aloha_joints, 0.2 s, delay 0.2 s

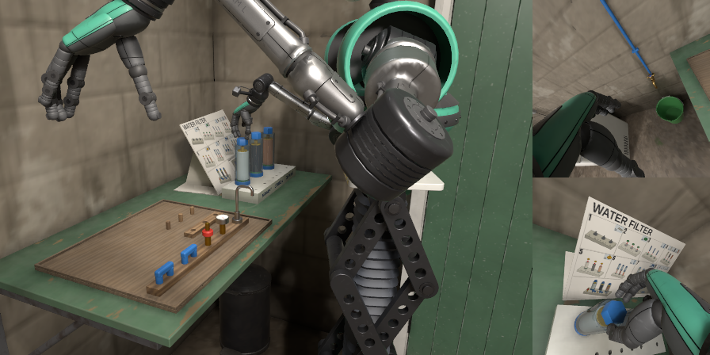R joints -6 34 33 111 20 -87 27, 378 -551 232, 0 1 -100, 70 -71 -1, 42, tips 15 18 124, 24 75 125, 6 75 125, -10 40 66, -22 39 60. L joints 21 70 16 112 72 -96 15, 418 426 462, 0 0 -100, -100 0 0, 96, tips 15 12 123, 21 -106 124, 4 -106 125, -13 -107 122, -28 -104 102. Torso joints 434. Base. Camera 173 944 542, 7 -95 -30, -100 -8 1
[0.367, 1.218, 0.281, 1.948, 1.248, -1.677, 0.261, 1.00, 0.015, 0.012, 0.123, 0.021, -0.106, 0.124, 0.004, -0.106, 0.125, -0.013, -0.107, 0.122, -0.028, -0.104, 0.102, -0.100, 0.590, 0.575, 1.941, 0.341, -1.525, 0.466, 0.44, 0.015, 0.018, 0.124, 0.024, 0.075, 0.125, 0.006, 0.075, 0.125, -0.010, 0.040, 0.066, -0.022, 0.039, 0.060, 0.434, 0.000, 0.000, 0.000]

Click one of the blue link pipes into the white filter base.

[0.368, 1.219, 0.281, 1.948, 1.249, -1.677, 0.261, 1.00, 0.015, 0.012, 0.123, 0.021, -0.106, 0.124, 0.004, -0.106, 0.125, -0.013, -0.107, 0.122, -0.028, -0.104, 0.102, -0.048, 0.522, 0.590, 1.944, 0.281, -1.551, 0.400, 0.44, 0.015, 0.017, 0.124, 0.024, 0.075, 0.125, 0.006, 0.075, 0.125, -0.010, 0.041, 0.066, -0.021, 0.039, 0.060, 0.433, 0.000, 0.000, 0.000]
